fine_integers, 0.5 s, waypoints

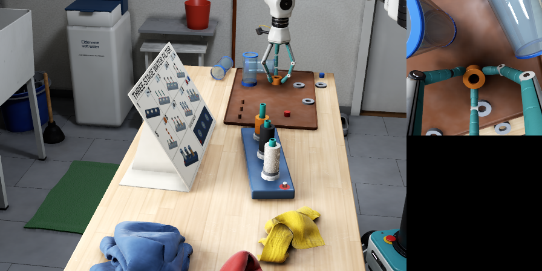R 394 -504 843, 0 0 -100, -95 -31 0, 35, tips 0 -24 199, 21 12 199, -21 12 199. Base. Camera 1021 1438 1642, -16 -88 -46, -98 18 0
39359,-50364,84312,25449,-18388,-30,3491,0,-2405,19919,2061,1167,19920,-2051,1214,19931,0,0,0

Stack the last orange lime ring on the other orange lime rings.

39953,-48713,91558,25457,-18391,-22,2033,0,-1755,19789,1213,630,19703,-1247,707,19645,0,62,2
